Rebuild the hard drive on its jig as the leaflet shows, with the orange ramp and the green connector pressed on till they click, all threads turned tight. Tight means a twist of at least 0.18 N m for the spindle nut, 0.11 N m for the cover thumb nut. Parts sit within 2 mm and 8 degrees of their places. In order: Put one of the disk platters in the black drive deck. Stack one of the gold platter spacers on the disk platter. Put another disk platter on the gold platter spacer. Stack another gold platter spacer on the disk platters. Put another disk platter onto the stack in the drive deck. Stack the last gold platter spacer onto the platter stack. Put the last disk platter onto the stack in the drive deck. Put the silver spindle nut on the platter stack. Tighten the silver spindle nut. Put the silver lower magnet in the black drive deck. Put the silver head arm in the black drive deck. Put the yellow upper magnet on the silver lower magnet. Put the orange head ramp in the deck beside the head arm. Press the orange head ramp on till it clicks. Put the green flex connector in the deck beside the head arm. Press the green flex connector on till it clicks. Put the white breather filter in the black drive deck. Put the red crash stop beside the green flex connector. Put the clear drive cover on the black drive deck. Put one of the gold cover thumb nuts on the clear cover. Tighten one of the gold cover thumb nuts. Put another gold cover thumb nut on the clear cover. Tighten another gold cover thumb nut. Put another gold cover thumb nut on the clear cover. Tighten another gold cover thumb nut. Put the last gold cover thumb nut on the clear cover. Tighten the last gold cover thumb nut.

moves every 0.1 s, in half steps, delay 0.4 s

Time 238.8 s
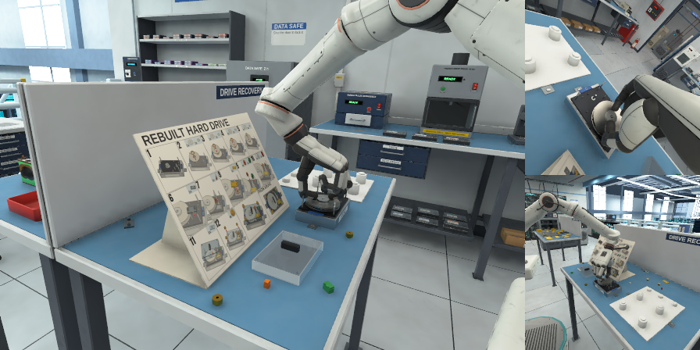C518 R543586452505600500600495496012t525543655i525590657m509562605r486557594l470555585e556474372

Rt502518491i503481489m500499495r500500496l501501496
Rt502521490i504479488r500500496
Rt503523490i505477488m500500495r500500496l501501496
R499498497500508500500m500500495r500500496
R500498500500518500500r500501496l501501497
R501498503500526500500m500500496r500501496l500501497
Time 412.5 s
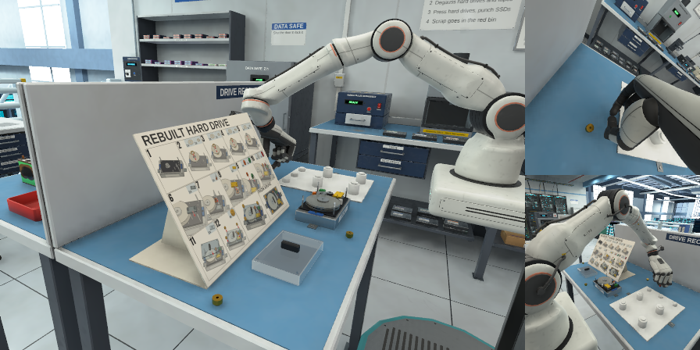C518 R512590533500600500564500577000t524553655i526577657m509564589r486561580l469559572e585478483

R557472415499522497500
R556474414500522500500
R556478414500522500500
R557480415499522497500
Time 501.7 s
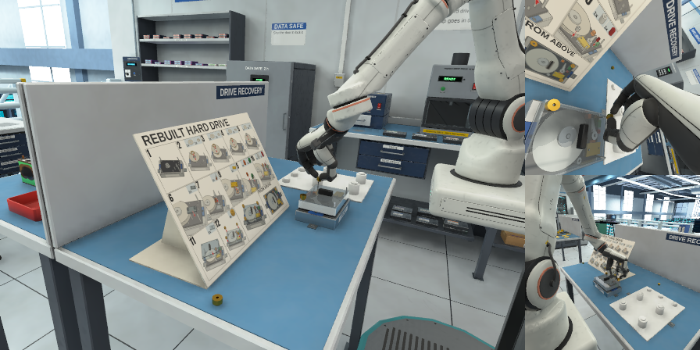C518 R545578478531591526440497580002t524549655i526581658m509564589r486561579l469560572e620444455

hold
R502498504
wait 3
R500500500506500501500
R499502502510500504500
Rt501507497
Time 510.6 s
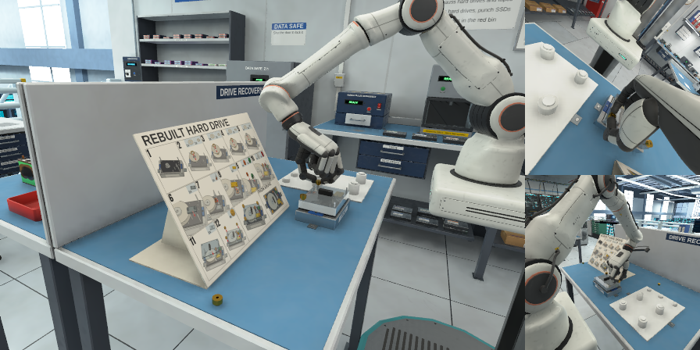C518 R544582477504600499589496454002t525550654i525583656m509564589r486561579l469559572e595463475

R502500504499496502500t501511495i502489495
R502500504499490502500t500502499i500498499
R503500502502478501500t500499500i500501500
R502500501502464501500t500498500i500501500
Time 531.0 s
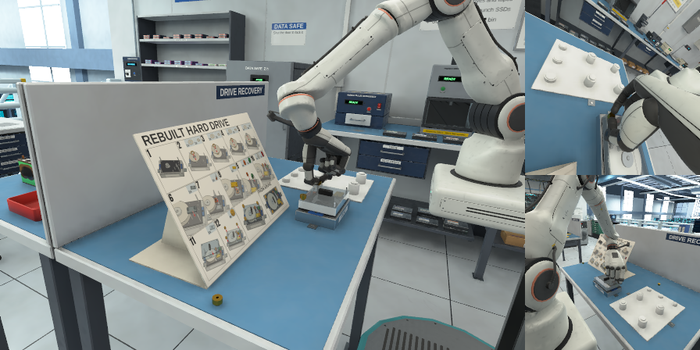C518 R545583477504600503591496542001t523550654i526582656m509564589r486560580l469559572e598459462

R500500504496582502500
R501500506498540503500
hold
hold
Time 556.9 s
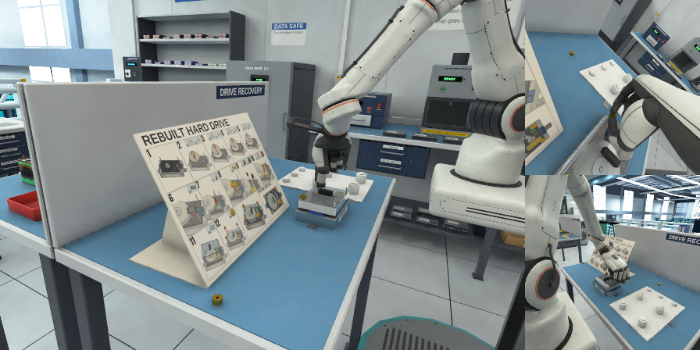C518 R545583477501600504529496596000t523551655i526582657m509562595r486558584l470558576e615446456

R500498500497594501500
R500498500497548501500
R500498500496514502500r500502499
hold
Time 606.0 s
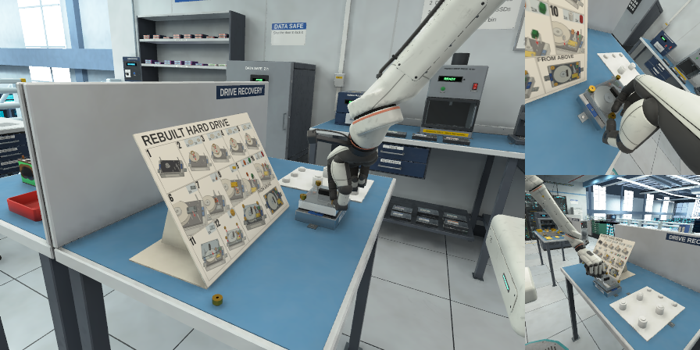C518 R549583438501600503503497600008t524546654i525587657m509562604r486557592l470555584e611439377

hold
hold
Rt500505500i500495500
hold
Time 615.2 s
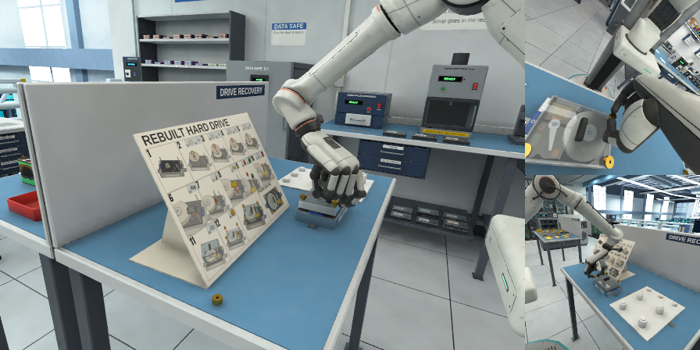C518 R548583438502600498582497442006t524547654i525585656m509564589r485561579l469560572e585461404

R504498500503390499500i500501500m500500508r501497508l500498506
R504496500503392499500m500500509r500499505l501497506
R504496500503390499500m500500503r500500504l500499508
R504498500502390501500m500500503r499501505l501499506
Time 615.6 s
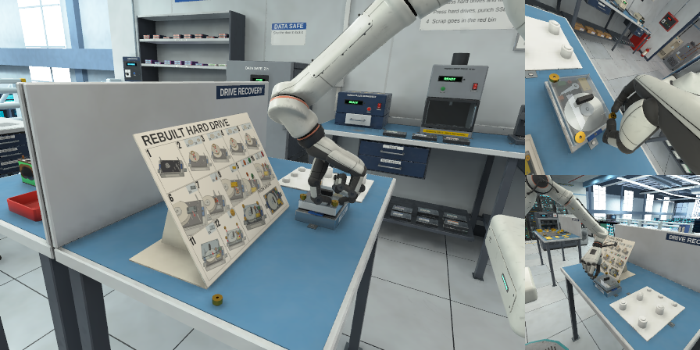C518 R548583438503600500598497522007t524547653i525586656m509563590r486560580l469559572e587454390

R506498499502398501500m500500503r499501505l501500503
R505498496502436501500r500500503l501500501
Rm500500503r500500502l501500501
R501500498m500500502r500499502
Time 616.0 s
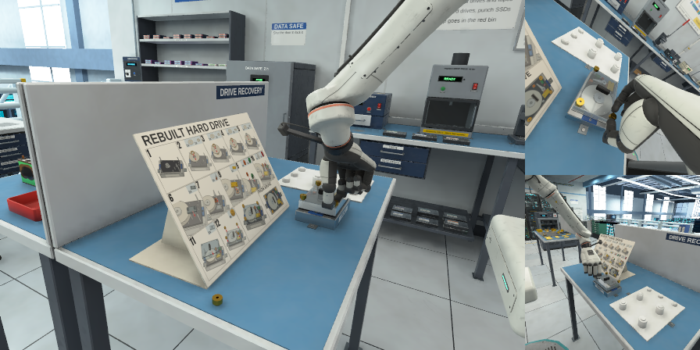C518 R548583439502600503541497591008t524546654i525587656m509562600r486557588l469555582e605441379

Rm500500502
hold
hold
Rt500505500i500495500
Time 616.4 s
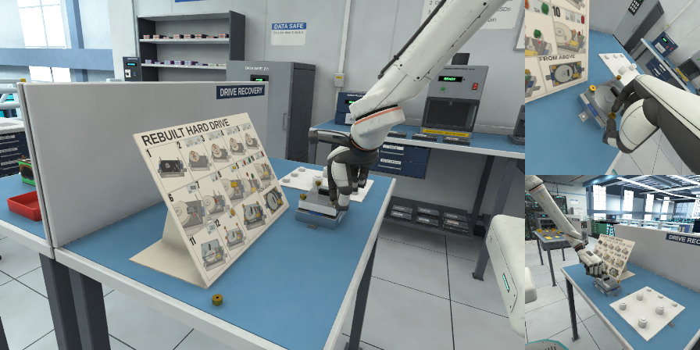C518 R548583438501600503503497600008t524546654i525587656m509562604r486558592l470555584e611439377

hold
hold
Rt501501499i501497499
Rt501508496i502490495m500500497r500501497l500501497
Rt502516492i503483491m500499495r500500496l501500496
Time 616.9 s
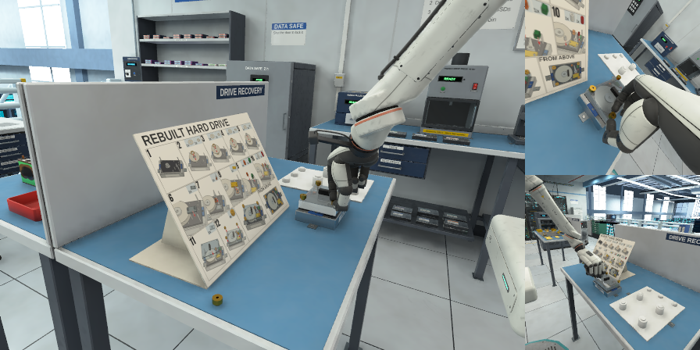C518 R549583438501600503503496600006t524547654i525587656m509562605r486557594l470555585e611439377

R502498501500522500500t502518491i503482490r500500496l501501496
R502498501500562500500t503518491i504482490m500500495r500500496l501501496
R499498497500590500500t503519491m500500495r500500496l501501496
R499498497498598499500i503483491r500501496
R497498498498602499500m500500496r500501496l500501497
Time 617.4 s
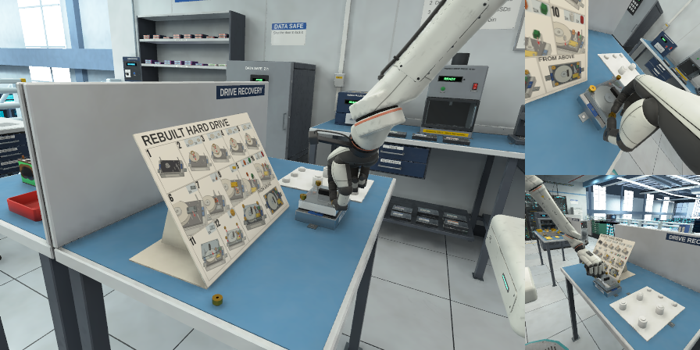C518 R549583438501600503503497600001t524550654i525583656m509562602r486557591l470556582e611439377

R497498501498600499500m500500496r500501496l500501497
R498500499497602501500
R499500502499600502500m500501496r499501497l500501497
R499500502499600502500
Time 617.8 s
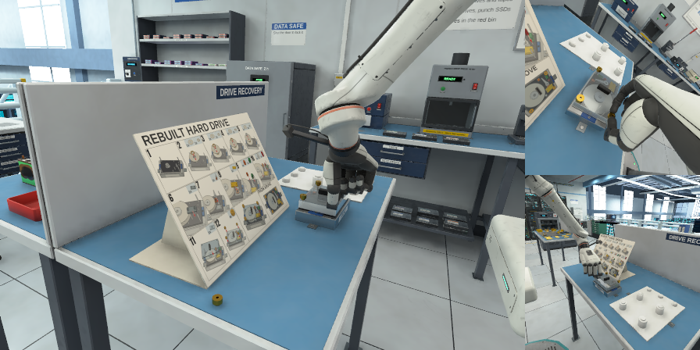C518 R549583438503600503565496576000t523550654i526582656m509561596r486557586l470557577e595447383

R499500502499600502500
R501500503499600502500m500502499r500502498l500501499
R501500503499602502500
R501500503498602503500
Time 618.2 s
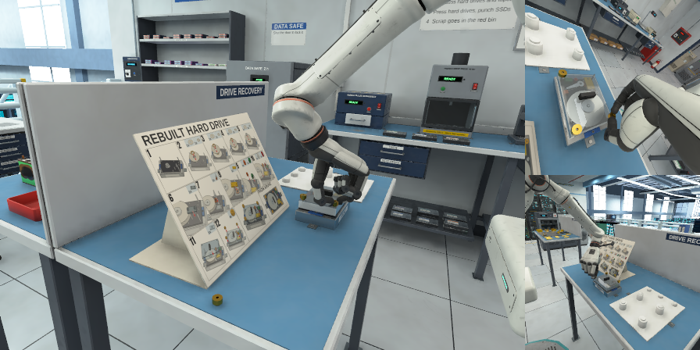C518 R548583437504600501598496518000t523551654i526582656m509562592r486558582l470558574e586454391

R502500504498602503500
R502498504498578503500
R503498502499538502500
R503498502501510503500
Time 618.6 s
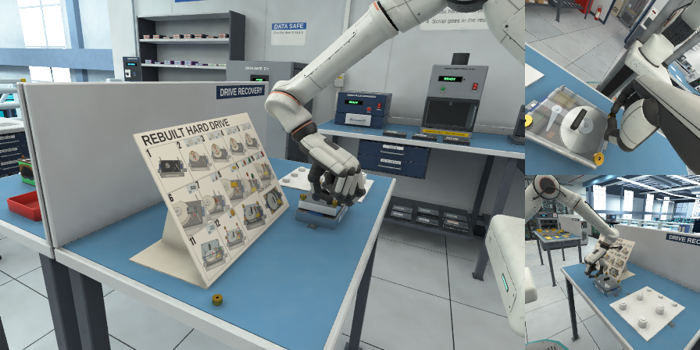C518 R548583437505600499584496446001t523551654i526582656m509564589r486560580l469559573e584462403

hold
hold
hold
R503498502502496501500t503510496i502491496
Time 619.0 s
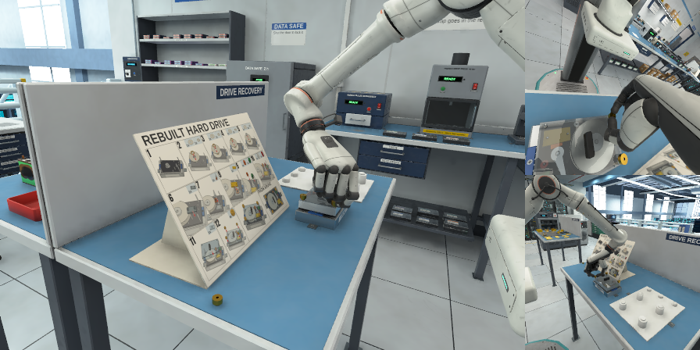C518 R547583438503600496543495410001t523551654i526582656m509564589r486560579l469560572e589462410

R503498502502490501500t500499500i500499500
R504498500500478500500i500501500
R503500499500462500500t500498500i500501500
R503500499500434500500t500498499i500502499
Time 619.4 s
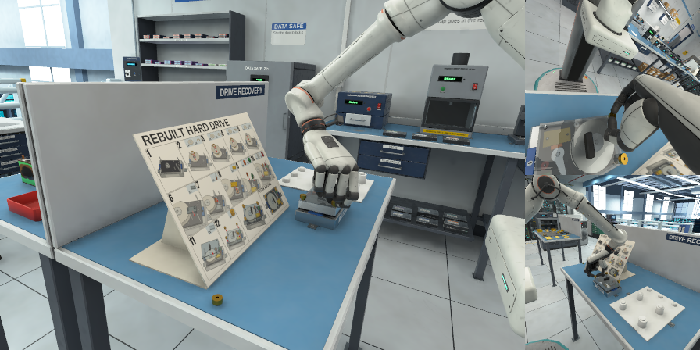C518 R547583438502600496543496410001t523551654i526582656m509564589r486560579l469560572e590462410

R504500498500406500500i500502499
R502500497503392499500t500498500
R502498497503390499500
R504496498501388498500i500501500m500499504r500499502l500499502
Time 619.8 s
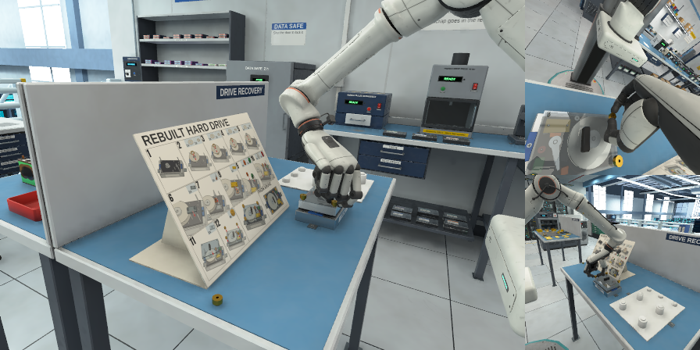C518 R548583438502600497562496422005t523548654i525585657m509564589r486560579l469560572e588462408

R504498498501390498500t501500500m500499508r500496505l501497507
R504498498503390499500m500499508r500498509l501498505
R504498500503392499500t501500500m500500508r500499506l502496505
R504496500503390499500m500499507r500500503l501498504
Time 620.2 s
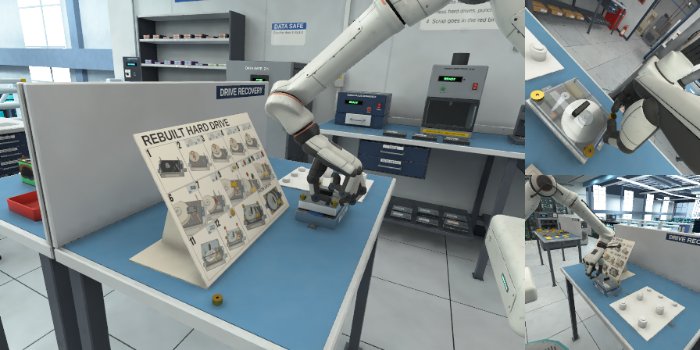C518 R548583438503600499600497501008t523546654i525586656m509564590r486560580l469559573e585456394

R504496500502390501500i500500501m500498506r500500503l501498504
R504496500502392501500m499500503r500500503
R504498500502398501500m499500502r500500503l500500502
R504500498501436503500r500500503l500501502
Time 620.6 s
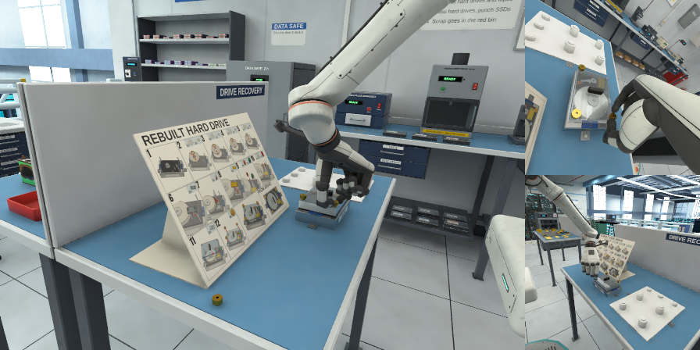C518 R548583438503600501566497575008t524546654i525587656m509563601r486557588l470555580e596446382

Rm500500501
R501498498
Rr500500501
hold
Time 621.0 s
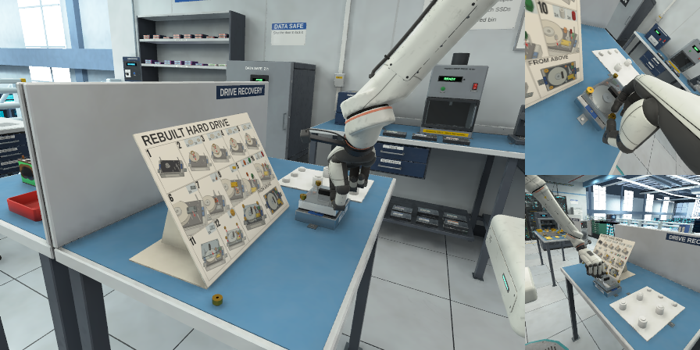C518 R549583438502600502504498600007t524546654i525587657m508562605r486557592l470555583e611439377

hold
Rt500505501i500494500
hold
Rt500504500i500494499
Rt501502498i501496497
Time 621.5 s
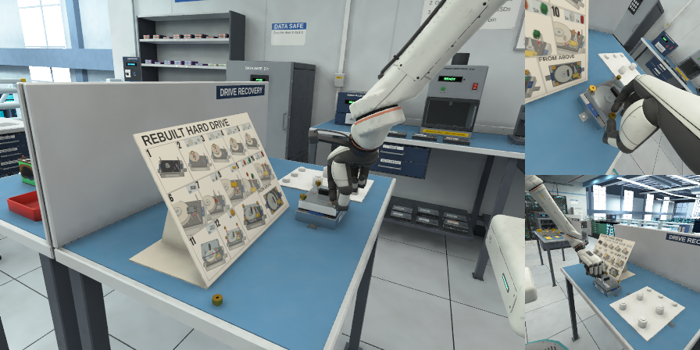C518 R549583438501600503503497600007t524546654i525587657m509562605r486557593l470555584e612439377

Rt501509495i502489494m500500497r500501497l501501497
Rt502517491i503483490m500500495r500500496l501501496
R500498500500522500500t503518491i504481490r500500496
R500498500502562501500t503519491i504481490m500500495r500500496l501501496
R498498499500590500500m500500496r499500496
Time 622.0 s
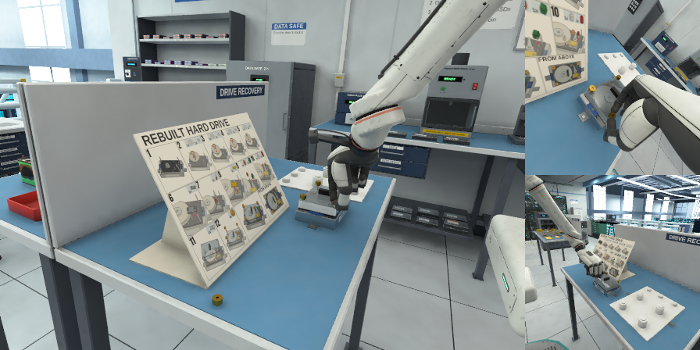C518 R549583438501600503503497600003t524549655i525584657m509562605r486557593l470555584e612439377

R497498498498598499500m500500496r499500496l500501497
R497498498498600499500t506519491m500500496r500501496l500501497
R497498498498602499500m500500496r500501496l500501497
R497498501498602499500m500500496r500501496l500501497
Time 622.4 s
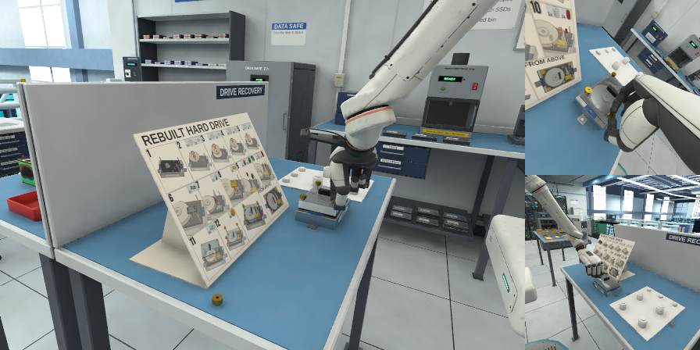C518 R549583438501600503525497597000t523550654i529581656m509562599r486557589l470557580e607440378

R497498501498602499500t508518491m500501496l500501497
R498498503497600501500r500502498
R498498503499602502500
R500498504499600502500m500501499r499502499
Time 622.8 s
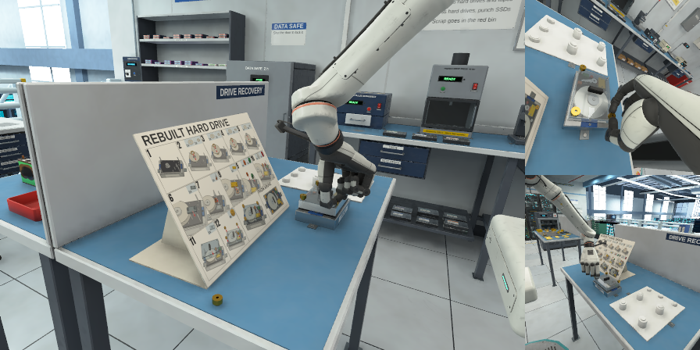C518 R549583437503600502589496545000t521551654i531581656m509562593r486558583l469558575e588452388

R500500504499600502500
R501500506499602502500
R501498506498602503500
R503498507498578503500
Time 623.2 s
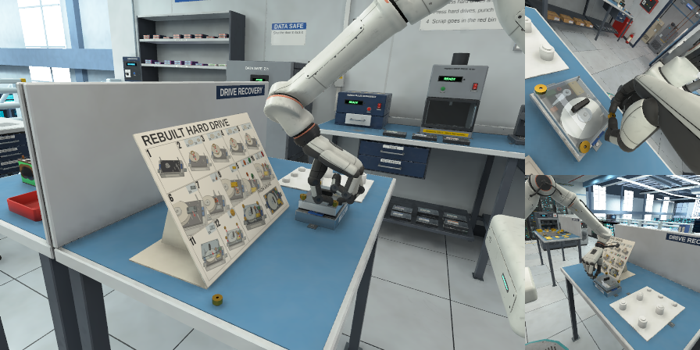C518 R548583437504600500596496471000t522551654i531581656m509563590r486560580l469559573e584460400

R504498505498538503500t508519491r500501499
hold
hold
hold
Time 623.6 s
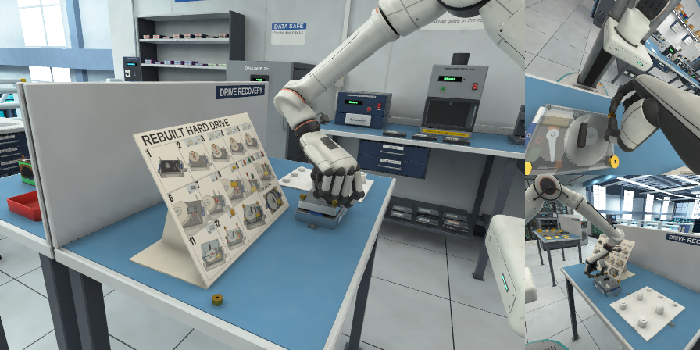C518 R547583437503600498551496414000t522551654i531581656m509564589r485560580l469559573e589462409

hold
R505498503500496500500t505510496i499490495
R505498503500490500500t501500500i500499500
R503498502500478500500t500499500i500501500
